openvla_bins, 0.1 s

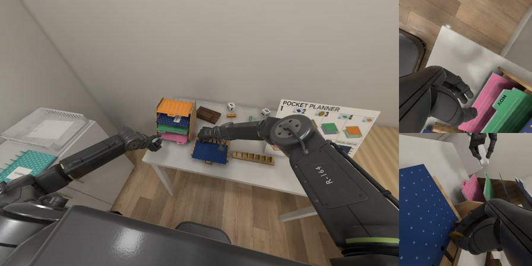R 25 33 771, -5 29 96, -98 -21 1, 4, tips 12 31 105, 20 48 105, 5 48 105, -9 36 47, -18 35 43. L -212 29 704, 49 -40 77, 19 -82 -54, 14, tips 13 -26 104, 20 -53 105, 5 -53 105, -9 -34 55, -18 -33 50. Base. Camera 1467, 0 -63 -78

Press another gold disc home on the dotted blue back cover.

129 125 124 128 128 128 20 128 128 128 128 128 128 128 128 128 128 128 128 128 128 128 128 128 128 128 128 128 44 128 128 128 128 128 128 128 128 128 128 128 128 128 128 128 128 128 128
